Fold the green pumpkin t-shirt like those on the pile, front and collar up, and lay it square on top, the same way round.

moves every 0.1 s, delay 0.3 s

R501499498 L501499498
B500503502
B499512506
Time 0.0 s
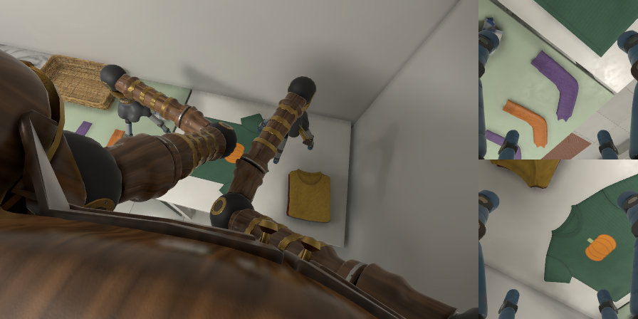C566 R544703365500600500407500537195t500390679i609500679m500609679r391500679e494638274 L394712387500600500593500463195t500610679i610500679m500390679r390500679e482647331

L499499499 B498523511
R496499500 B498533515
B497540520
B496546522
B496547523
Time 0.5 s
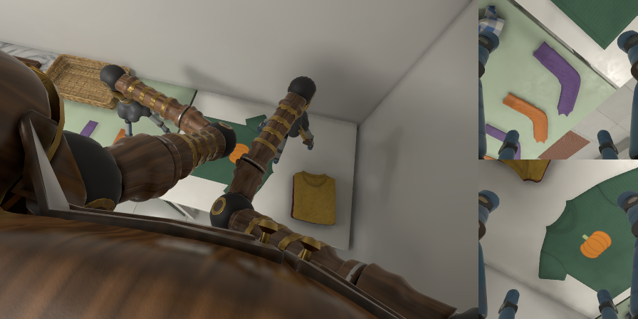C566 R543703366499600500407500537195t500390679i609500679m500609679r391500679e493638274 L393712388499600500593501463195t500610679i610500679m500390679r390500679e482647331

B496545522
B496541521
B497534517
B498524512
B499513507
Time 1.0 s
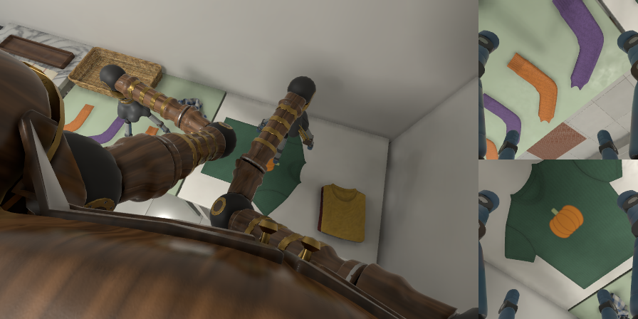C566 R544703365500600500407501537195t500390679i609500679m500609679r391500679e495638273 L395713387500600500593500463195t500610679i610500679m500390679r390500679e483647330

hold
hold
hold
hold
hold
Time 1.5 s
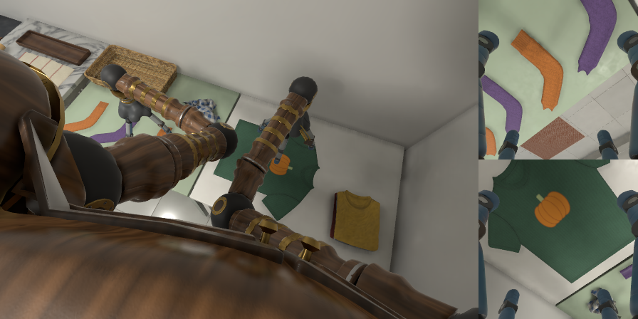C566 R545703365500600500407501537195t500390679i609500679m500609679r391500679e495638274 L396712387500600500593500463195t500610679i610500679m500390679r390500679e484647330

hold
hold
hold
hold
hold
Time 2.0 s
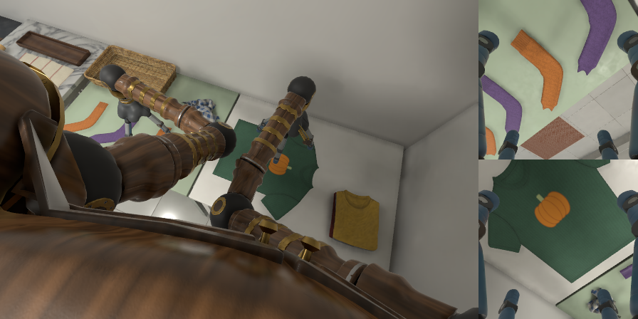C566 R544703365500600500407500537195t500390679i609500679m500609679r391500679e494638274 L394712387500600500593500463195t500610679i610500679m500390679r390500679e482647331

hold
R500499499
R502498499
R506498498501500500500
R509497498502500500500
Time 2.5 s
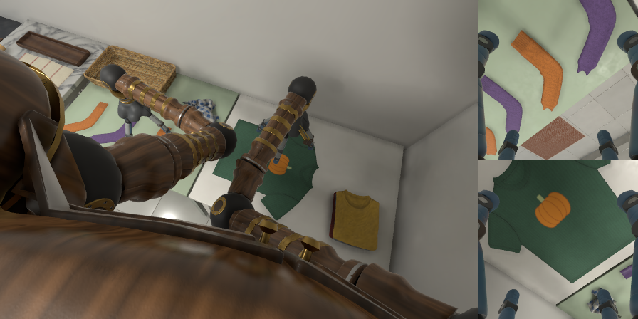C566 R544703365500600500407500537195t500390679i609500679m500609679r391500679e493638274 L394712387500600500593500463195t500610679i610500679m500390679r390500679e482647331

R511497498502500500500e507506501
R513496497502500500500e509507501
R515495497502500500500e510507500
R517494497503500499500e511507500
R519494497503500499500e511508500
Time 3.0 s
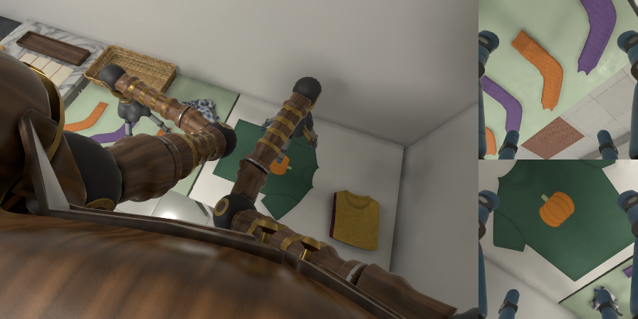C566 R548701365500600502407500537195t500390679i609500679m500609679r391500679e495639274 L395712387500600500593500463195t500610679i610500679m500390679r390500679e482647331

R521493497504500500500e512509500
R523491496504500499500e514510500
R523490495504499499500e515511499
R523489495505499499500e516511498
R525487495505499499500e517512497
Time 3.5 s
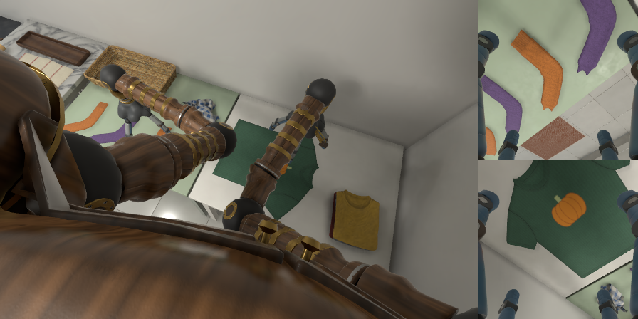C566 R558698365501600508407498537195t500390679i609500679m500609679r391500679e501644272 L394712387500600500593500463195t500610679i610500679m500390679r390500679e482647331

R525486494505498499500e519512497
R525486492506497498500e520513495
R525484492506497498500e520513494
R525482491506497498500e521513494
R524480490507496498500e523513493
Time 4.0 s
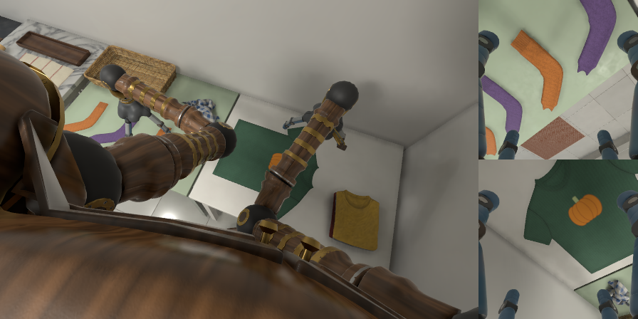C566 R571692363504599517406498534195t500390679i609500679m500609679r391500679e509651270 L394712387500600500593500463195t500610679i610500679m500390679r390500679e482647331

R522479490507495497500e523514491
R522478488507494497500e524513491
R520477487507493497500e526513490
R518476486507493496500e527512488
R515476485506493496500e527512487
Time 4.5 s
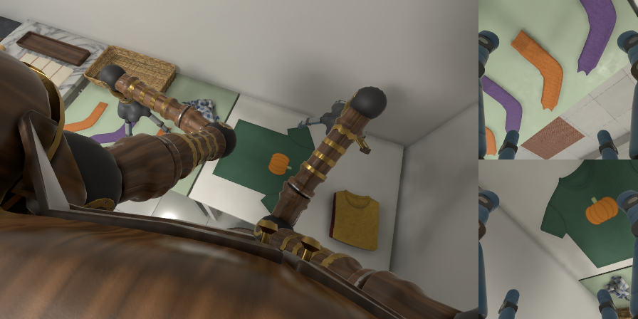C566 R583681359507596529404499526195t500390679i609500679m500609679r391500679e521659265 L394712387500600500593500463195t500610679i610500679m500390679r390500679e482647331

R513475485506493496500e528511487
R510475485506494497500e529510487
R507477486506496499500e528509488
R504483489505500501500e524507490
R502489494503504502500e518504494
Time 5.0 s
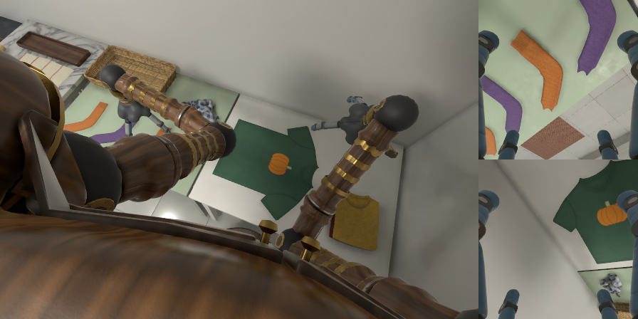C566 R591669353510591540401504514195t500390679i609500679m500609679r391500679e536666257 L394712387500600500593500463195t500610679i610500679m500390679r390500679e482647331

R501494499502507504500e514502498
R501497501502509505500e511501500
R501499502502510506500e509501501
R501501503501511506500e509500502
R501502503500511506500e509500502
